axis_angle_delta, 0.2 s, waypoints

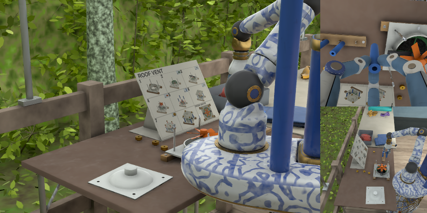R 125 -388 212, -1 -1 -100, 77 64 -1, 14, tips 0 -13 146, 14 8 146, -14 8 146. Base. Camera -105 1331 665, 29 -92 -27, -95 -30 0

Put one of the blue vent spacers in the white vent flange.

position: 0.5 4.3 2.3; rotation: 0.99 -0.14 0.03 0.7; gripper: 0.1; thumb: 0.0 0.5 -0.2; index: -0.7 -0.4 -0.3; middle: 0.6 -0.4 -0.3
base: 0.0 0.0 0.0
